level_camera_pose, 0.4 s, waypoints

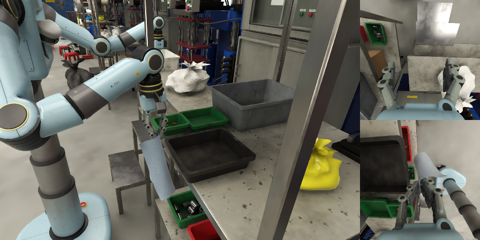R -64 367 602, 8 100 0, -92 8 -37, 3. L -120 331 1317, 0 100 0, -38 0 93, 104. Camera 497, 1 46 89, 100 -1 0
R484592401508600500408508463003 L470583579500600500462500593104

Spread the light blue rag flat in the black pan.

R481589400491596527405500469000
